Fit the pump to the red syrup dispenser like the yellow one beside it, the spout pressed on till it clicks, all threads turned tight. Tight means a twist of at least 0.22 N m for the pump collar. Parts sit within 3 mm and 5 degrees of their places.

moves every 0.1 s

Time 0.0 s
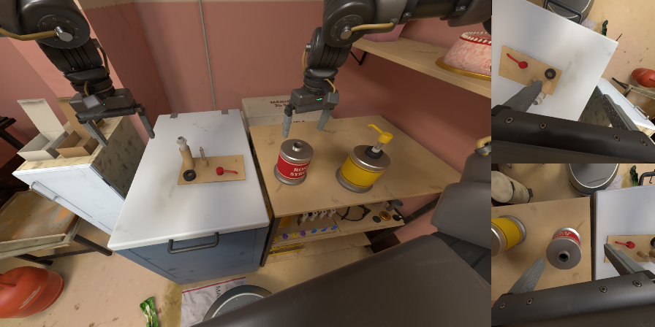C547 R542576353500600500404500472110e593497318 L416573338500600500404500471110e395496279

hold
R500498500 L500498500
R500492500e500493500 L500492500e500493500
R500485500e500484500 L500485500e500485500
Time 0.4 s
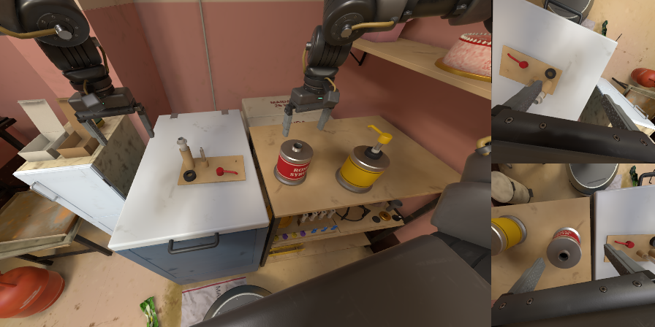C547 R542576353500600500404500472110e593497318 L416572338500600500404500471110e396497279

R500478499e500479500 L500478499e500478500
R500474499e500477499 L500474499e502476499
R500474499e500477499 L500474499e502476499
R500478500e500478499 L500478500e500479500
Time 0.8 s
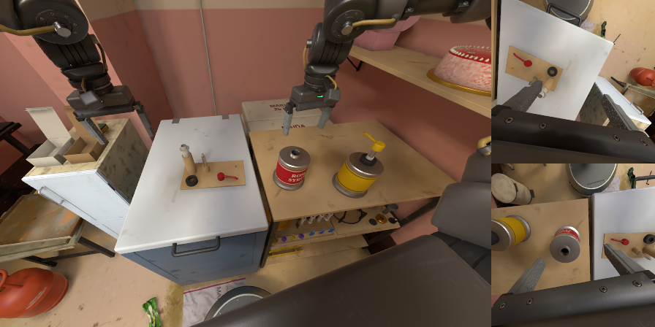C547 R542574352500600500404500472110e593497318 L416571338500600500404500471110e396496279

R500480500e500479500 L500480500e499480500
R500479500e500479500 L500479500e500479500
R500479500e500479500 L500479500e500479500
R500479500e500479500 L500479500e500479500
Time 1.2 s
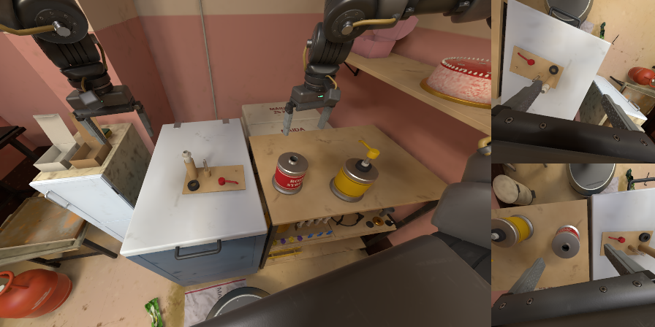C547 R542574352500600500404500472110e593497318 L416571338500600500404500471110e396496278

R500480500e500480500 L500480499e500480500
R500480500e500480500 L500480500e500480500
R500482500e500481501 L500482500e499481501
R500488500e501484503 L500488500e497484502
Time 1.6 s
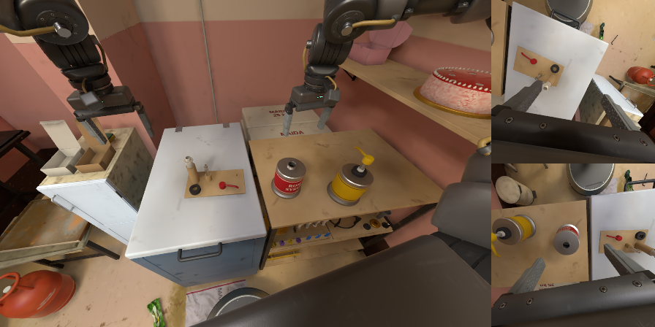C547 R542575353500600500404500472110e593496318 L416571338500600500404500471110e396495279

R500495500 L500495500
hold
hold
hold
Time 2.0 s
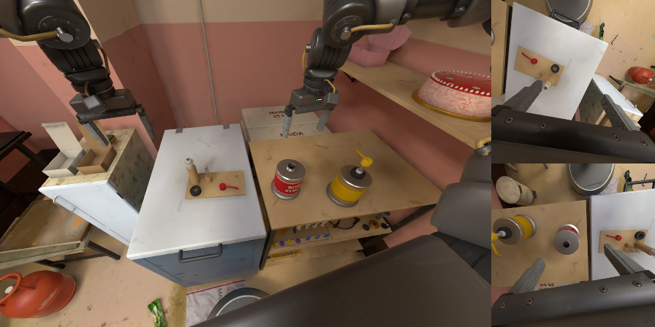C547 R542576353500600500404500472110e593497318 L416573338500600500404500471110e395496279

hold
B500500499
B500500493
B500500481
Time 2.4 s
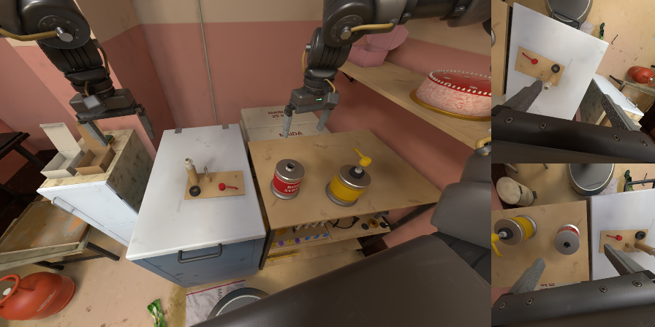C547 R542576353500600500404500472110e593497319 L416573338500600500404500471110e395496278

R501500500 B500500467
L503499501 B500500454
R504500499 B500500444
R504500499 L504499500 B500500436
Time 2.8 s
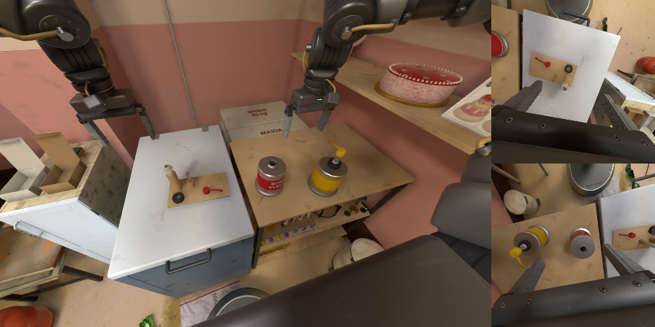C547 R542576352500600500404500472110e594497318 L416573339500600500404500471110e396496279

B500500431
B500500425
B500500422
L500500500 B500500422
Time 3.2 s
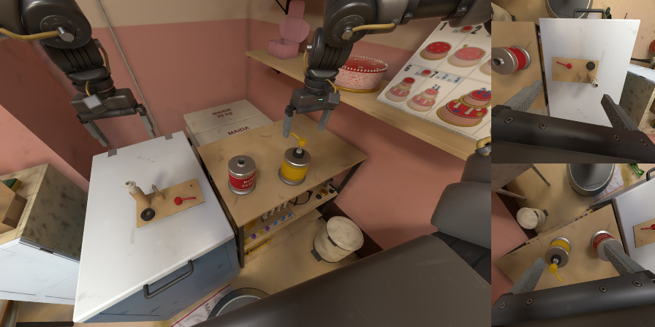C547 R542576352500600500404500472110e591497321 L416573339500600500404500471110e394496276

B500500425
B500500430
B500500438
B500500447
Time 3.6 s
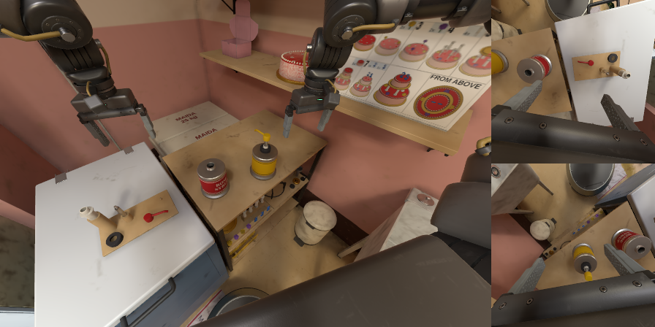C547 R542576352500600500404500472110e593497318 L416573339500600500404500471110e395496279

B500500458
L497500498 B500500468
R498500500 B500500481
R498500500 L498500499
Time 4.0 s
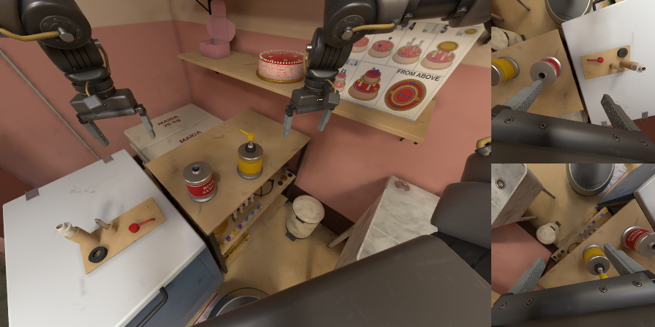C547 R542576352500600500404500472110e593497318 L416573338500600500404500471110e395496279

R497500500
hold
R499499500
hold
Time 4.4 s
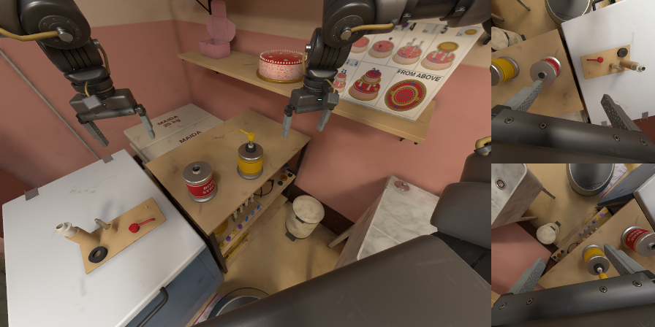C547 R542576352500600500404500472110e593497318 L416573338500600500404500471110e396496279

hold
hold
hold
hold
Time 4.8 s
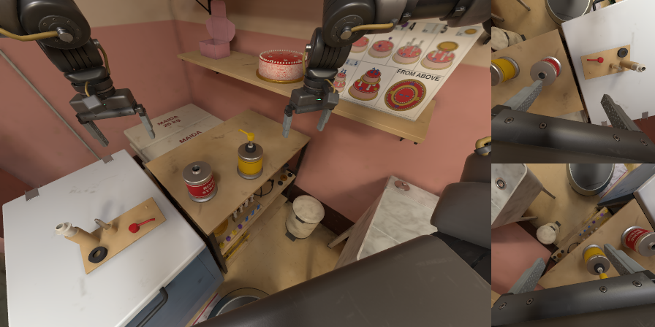C547 R542576353500600500404500472110e593497318 L416573338500600500404500471110e395496279

L494504497500500500460
L487508493500500500460
L476515487500500500460
L466520483500500500460
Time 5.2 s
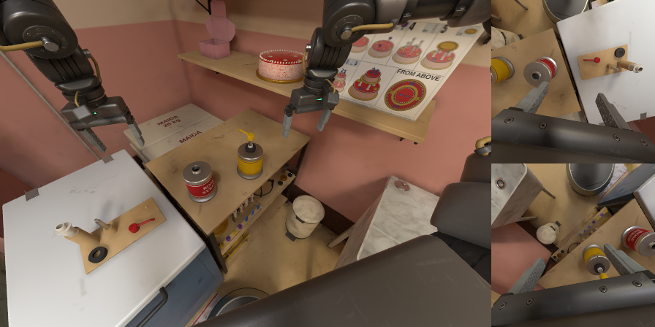C547 R542576353500600500404500472110e593497318 L409577335500600500404500471082e389498277

L460524480500500500460
L458525479500500500470e465512480
L458526478e467512479
L459526478e469514479
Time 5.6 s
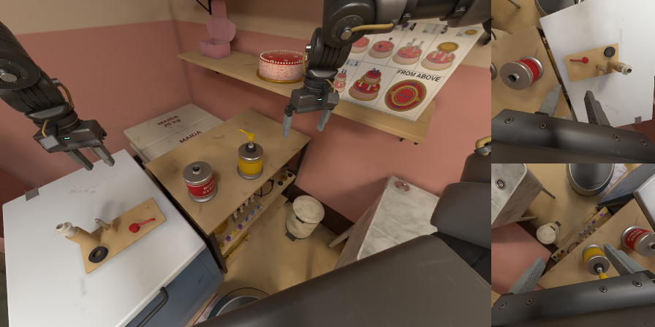C547 R542576353500600500404500472110e593497318 L391588326500600500404500471044e375503269

L460525479e471516479
L460525479e473516479
L459525479e474516479
L459525479
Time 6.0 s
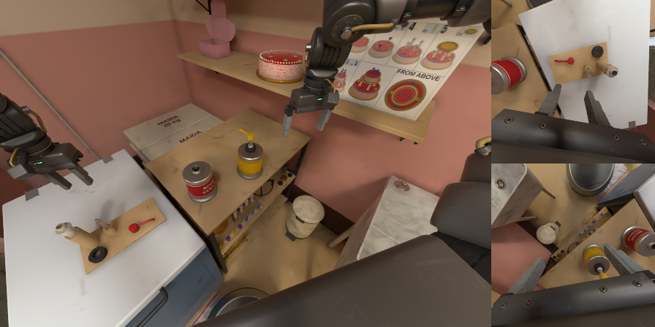C547 R542576353500600500404500472110e593497318 L374599317500600500404500471044e363510260

L459526479500500500500e474525479
L459526479
L459526479
L459525480
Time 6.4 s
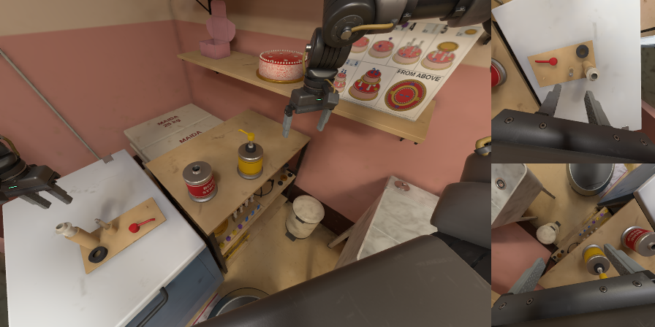C547 R542576353500600500404500472110e593497318 L356610308500600500404500471044e353520251

L464524481e484522482
L469522484e487522486
L480519490
L491516496
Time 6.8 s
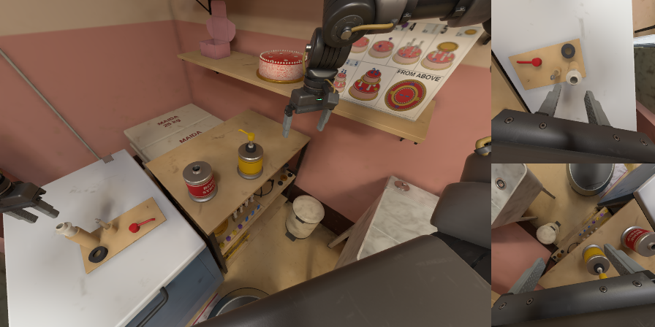C547 R542576353500600500404500472110e593497319 L346619303500600500404500471044e348529245

L499509499
L501503500
hold
hold
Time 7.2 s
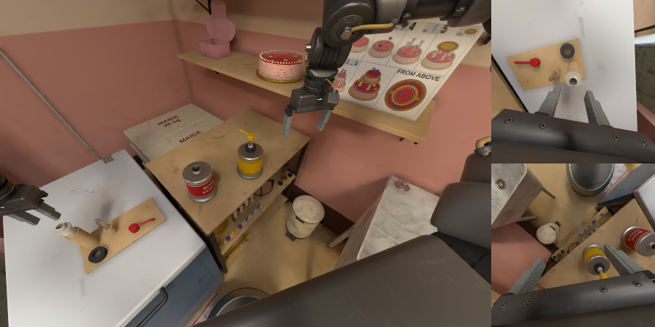C547 R542576353500600500404500472110e593497318 L345621302500600500404500471044e347530245

L500503500
L500508500
L500515499e497514501
L501521499e496518500
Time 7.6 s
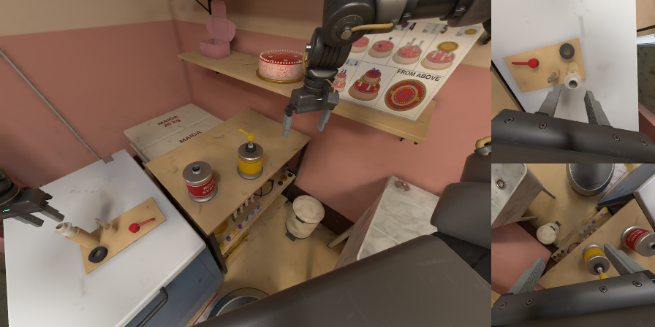C547 R542576353500600500404500472110e593497318 L345626302500600500404500471044e347533245

L501525499
L500524499
L500518499e498514501
L501511499e498513500
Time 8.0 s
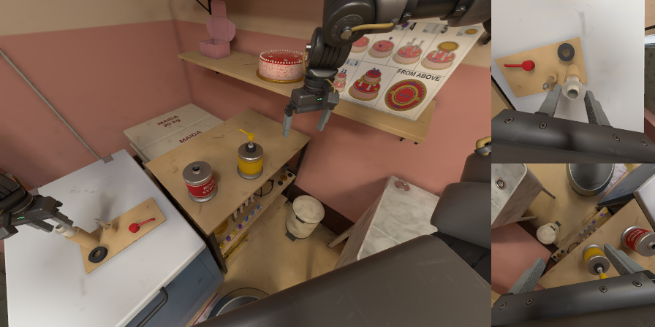C547 R542576353500600500404500472110e593497318 L345635302500600500404500471044e346539246

L501505500
hold
hold
L500499500500500500472
hold
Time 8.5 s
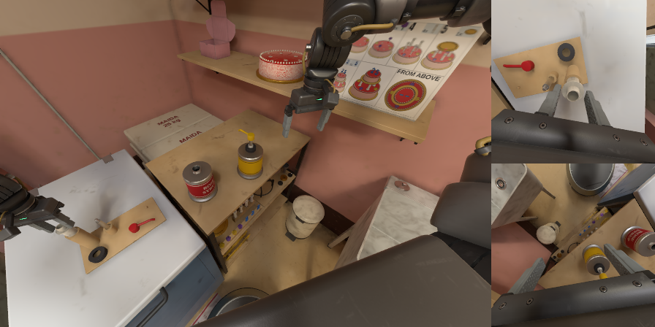C547 R542576353500600500404500472110e593497318 L345635302500600500404500471042e345541246

hold
hold
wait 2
L501500500500500500492
hold
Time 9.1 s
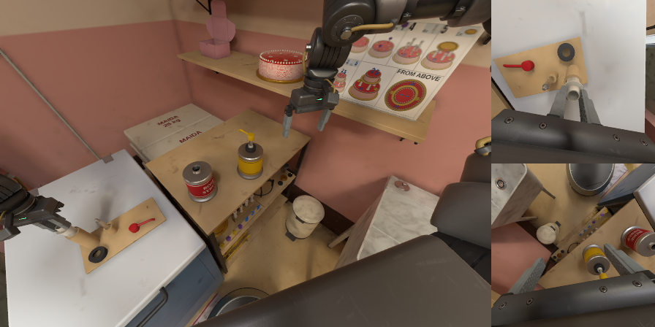C547 R542576353500600500404500472110e593497318 L345635302500600500404500471023e345541246

hold
hold
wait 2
L500492500
L500482500
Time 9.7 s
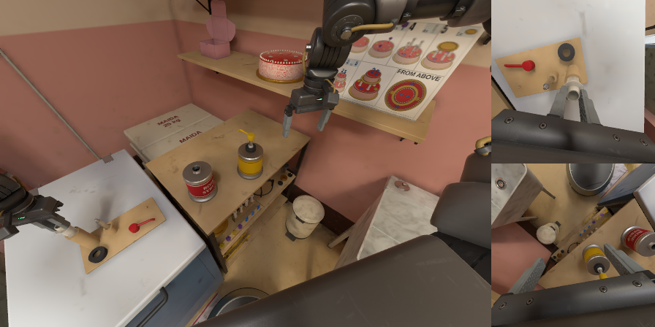C547 R542576353500600500404500472110e593497318 L346633302500600500404500471023e346540246

L500466500
L500453499
L501446499e504471494
L501446500e507466495
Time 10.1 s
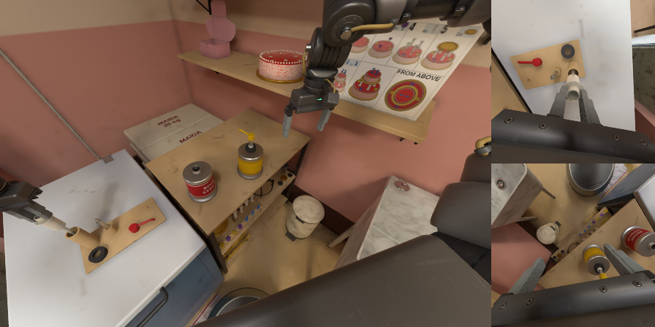C547 R542576353500600500404500472110e593497318 L345614302500600500404500471023e346532243

L506451504e511464501
L512461508e513468507
L524474516e514477515
L535485524e516485523
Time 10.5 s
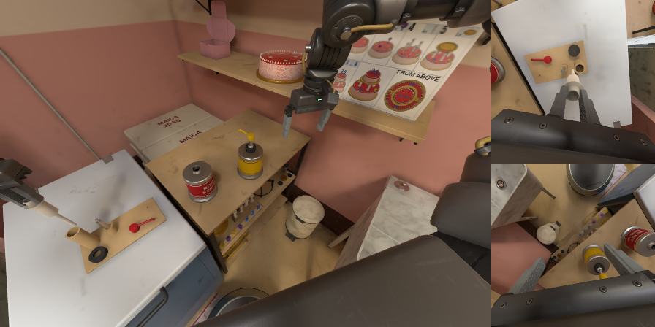C547 R542576353500600500404500472110e593497319 L353599307500600500404500471023e351519246

L542491529e518490529
L545491531e521489532
L546491532e526484532
L546492531e529484532
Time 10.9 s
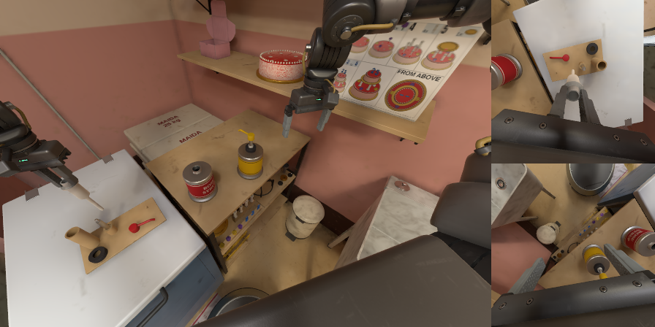C547 R542576353500600500404500472110e593497318 L369596318500600500404500471023e360513259

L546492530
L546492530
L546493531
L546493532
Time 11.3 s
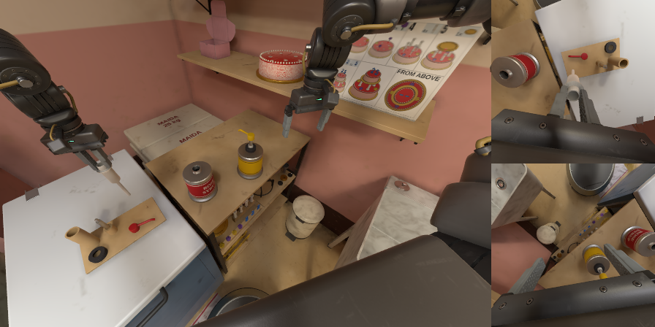C547 R542576353500600500404500472110e593497318 L391592333500600500404500471023e373510273

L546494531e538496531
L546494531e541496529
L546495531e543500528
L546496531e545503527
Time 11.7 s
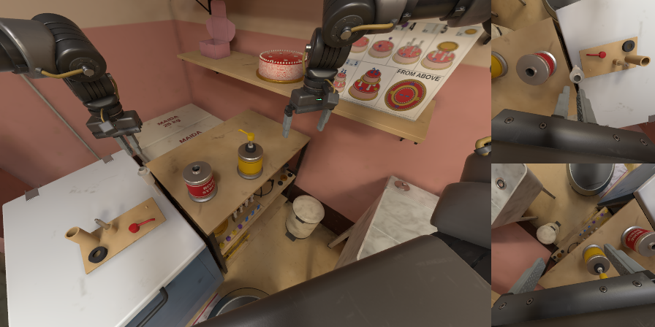C547 R542576353500600500404500472110e593497318 L411590346500600500404500471015e390509286

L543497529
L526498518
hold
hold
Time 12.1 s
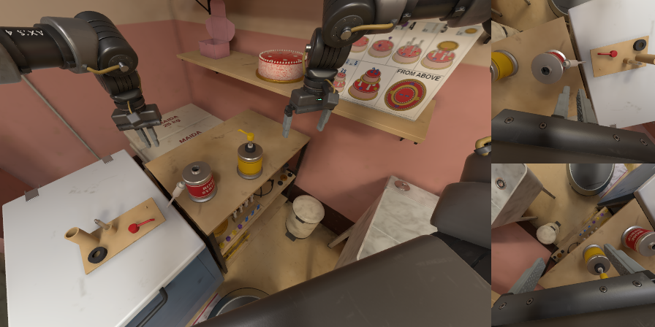C547 R542577352500600500404500472110e592497318 L420589352500600500404500471015e403511292

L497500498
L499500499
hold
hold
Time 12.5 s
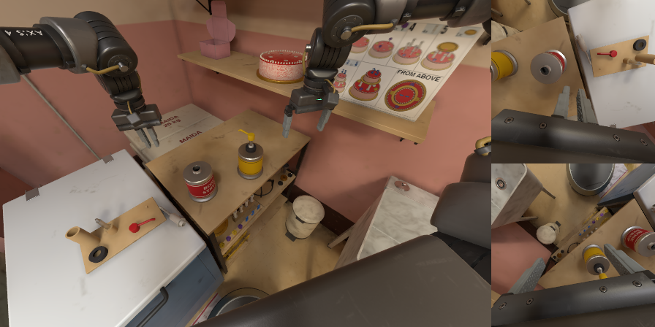C547 R542576353500600500404500472110e593497318 L420590352500600500404500471015e403511293

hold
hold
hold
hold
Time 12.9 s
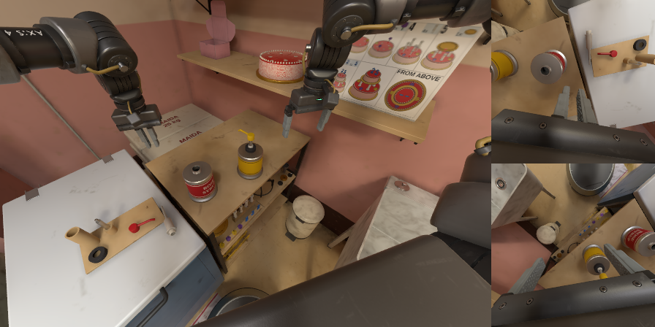C547 R542576353500600500404500472110e593497318 L420590352500600500404500471015e403511293

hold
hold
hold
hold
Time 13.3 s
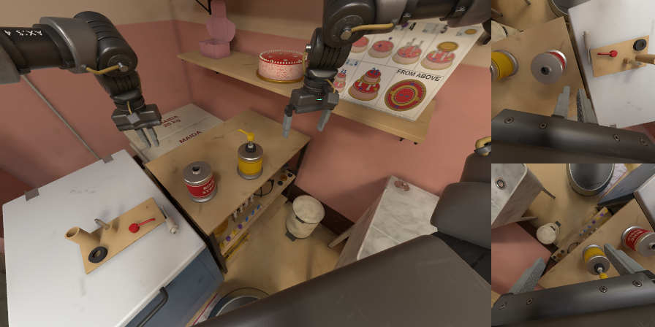C547 R542576353500600500404500472110e593497318 L420590352500600500404500471015e403511293

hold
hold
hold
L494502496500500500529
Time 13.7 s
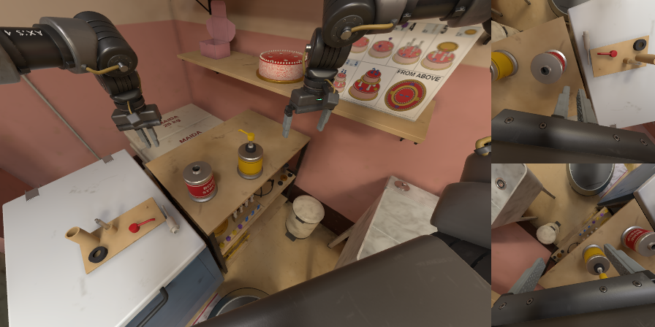C547 R542576353500600500404500472110e593497318 L420590352500600500404500471015e403511293

L486506490
L474511482
L464515476
L458517472
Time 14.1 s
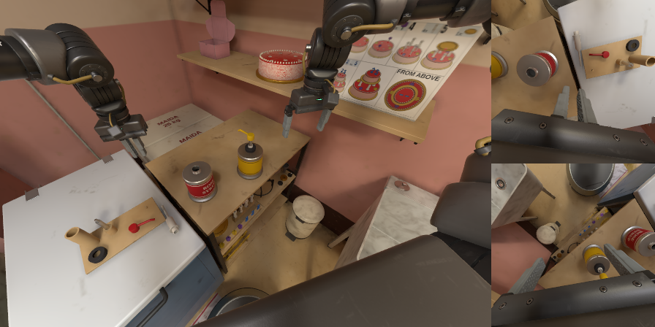C547 R542576353500600500404500472110e593497318 L410594346500600500404500471016e391512287

L456518471e459505475
L457518471
L458518470
L459518471
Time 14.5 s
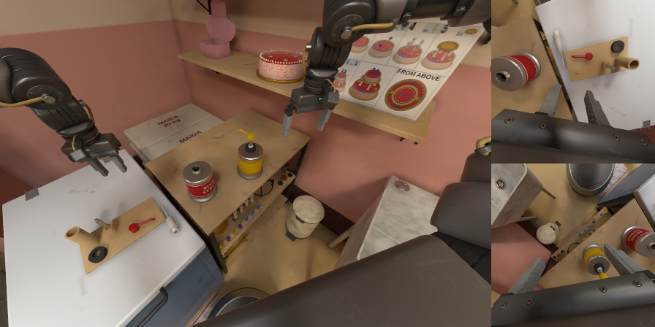C547 R542576353500600500404500472110e593497318 L390602332500600500404500471044e373515276

L458518471
L457518471e472509473
L457518471e474508472
L457518471
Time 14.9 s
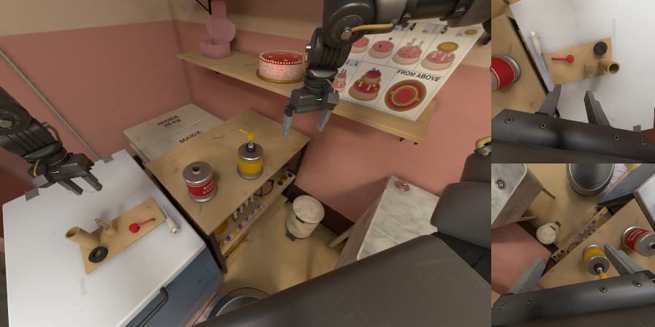C547 R542576353500600500404500472110e593497318 L371611320500600500404500471044e361520264

L458518471
L458518471
L458518471e479519471
L462517474
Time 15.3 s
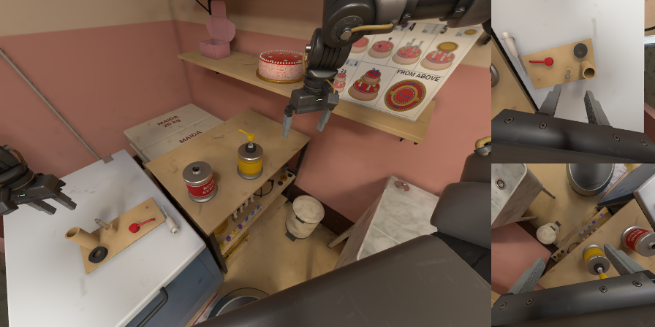C547 R542576353500600500404500472110e593497318 L354618307500600500404500471044e351527251

L467517478
L479517486
L490516493
L498509498
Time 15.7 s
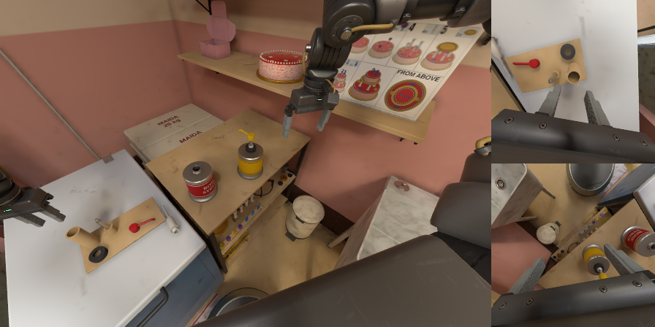C547 R542576353500600500404500472110e593497319 L346625302500600500404500471044e347532246

L500503500
hold
hold
L503493500
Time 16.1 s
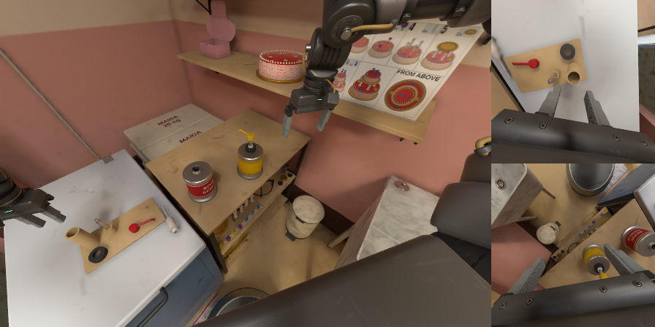C547 R542576353500600500404500472110e593497318 L346625302500600500404500471044e347533246

L506486500500501500508
L508488501500509499500
L509494501500517498500
L509499501501522498500
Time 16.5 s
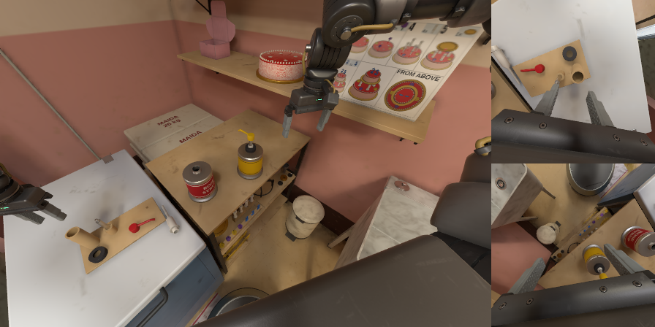C547 R542576353500600500404500472110e593497318 L349621303502600500401502487052e347531245

L509501501501526497500e499503499
L513502501501531496500e499504500
L518503502502537496500e500502502
L522504502502542496500e502499505
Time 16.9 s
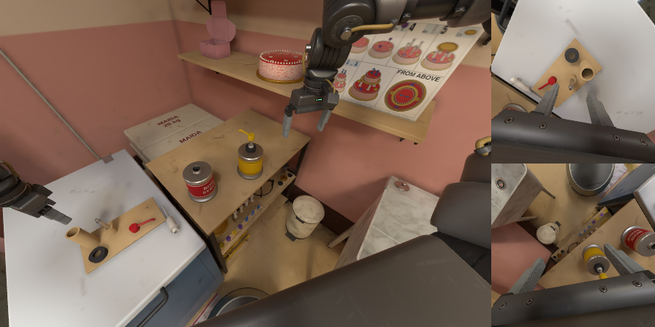C547 R542576353500600500404500472110e593497318 L355623303507600500407506536052e347532245

L524505501502545495500e502504507
L524504501502545495500e502505508
L523504501502545495500e504502511
L522505501502545495500e507496514
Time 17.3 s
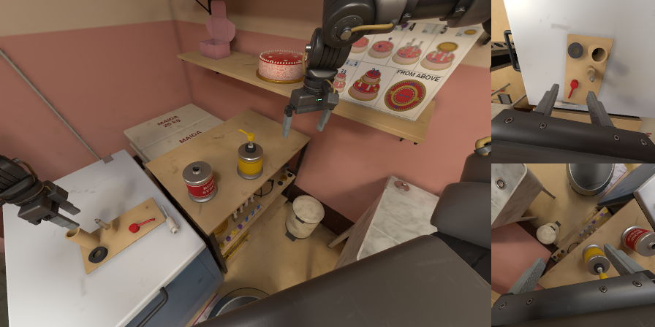C547 R542576353500600500404500472110e593497318 L365624304513599496449510585052e348533249

L522505501502546495500e506501514
L522504501502545495500e506505515
L523505501502545495500
L522506501502545495500
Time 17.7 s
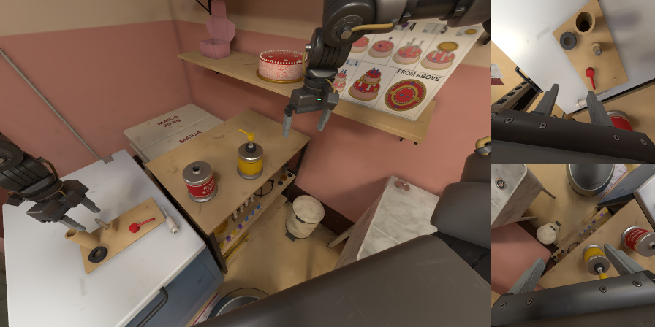C547 R542576353500600500404500472110e593497318 L373626304515598490505509599052e351533256

L522507501502546495500
L521507501502545495500
L521507501502545495500e511503519
L521508501501545496500
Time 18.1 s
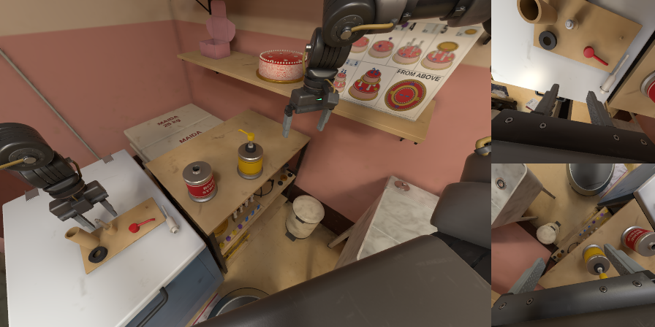C547 R542576353500600500404500472110e593497318 L384630305512598482572504569052e356533264

L520509501501545497500
L520509501499545499500
L519509501498545502500
L519510501497546504500
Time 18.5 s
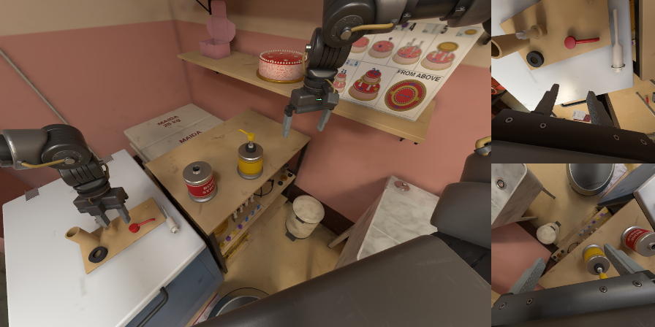C547 R542576353500600500404500472110e593497318 L392634305498597476599505509052e365533276

L518511502497545504500e535495532
L518511503497544504500
L518511503497545504500
L518512503497545504500
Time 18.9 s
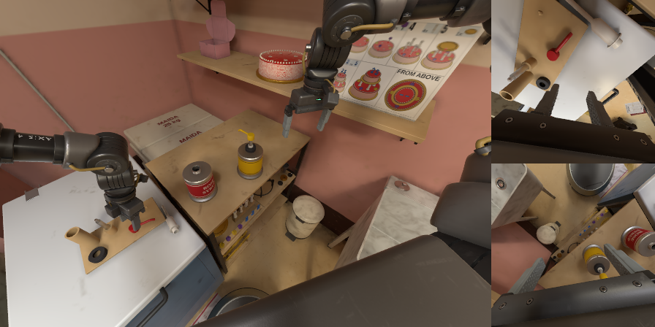C547 R542576353500600500404500472110e593497318 L399638306479595479588509453052e380532288

L518513504497545504500
L519514504497545504500
L520514505497545504500e526515517
L520513506497544504500
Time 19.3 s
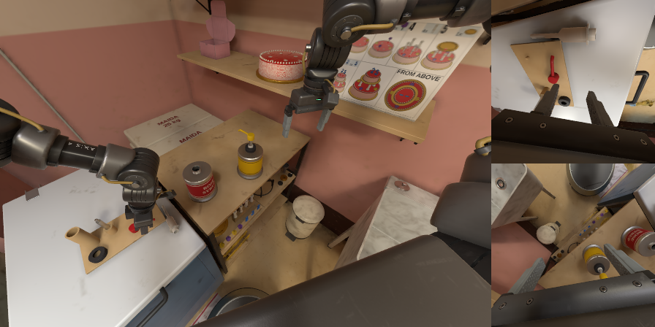C547 R542576353500600500404500472110e593497318 L406644308464593494540510409052e393535297

L521514506497545504500
L521514506497545504500
L522514506497545503500
L523513505497544503500
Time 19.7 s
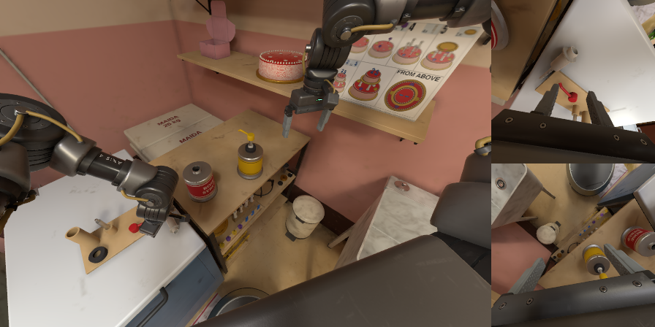C547 R542577353500600500404500472110e593497318 L417651311462591518466505406052e403541302

L521512504498542504500e506519504
L517511504498537503500e498518501
L512510503498530502500e493515499
L507512502499517501500e497514501
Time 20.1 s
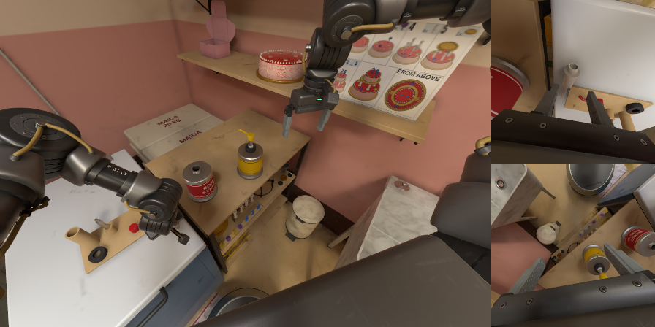C547 R542576353500600500404500472110e593497318 L424655313471590532425500433052e404547303

L505515501500506500500
L504511500
hold
hold
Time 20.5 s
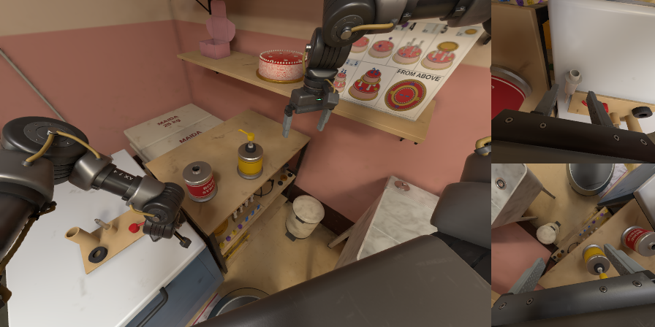C547 R542576353500600500404500472110e593497318 L425659313472590533424500435052e404552303

hold
hold
hold
L499505501
